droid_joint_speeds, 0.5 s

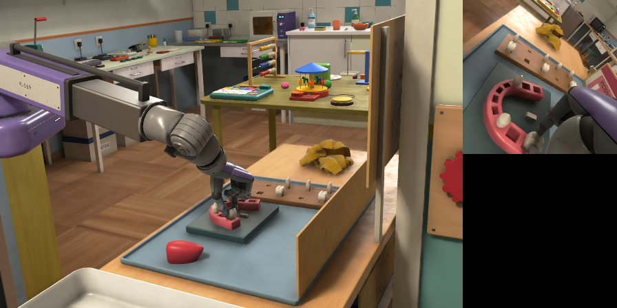R joints 31 81 189 38 -78 -90, 674 -248 67, 0 0 -100, 63 78 0, 0, tips 15 33 121, 16 63 122, 7 33 70, -8 29 65, -17 31 57. Torso joints 676. Base. Camera 786 -1348 539, -9 95 -30, 100 8 -5

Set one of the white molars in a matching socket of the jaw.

[0.00, -0.01, 0.001, 0.00, 0.01, -0.01, 1.00, -0.001, -0.007, 0.003, -0.001, 0.004, 0.001, 0.000, 0.000, 0.000, 0.000, 0.000, 0.000, 0.000, 0.000, 0.000, 0.000, 0.000, 0.000, 0.000]
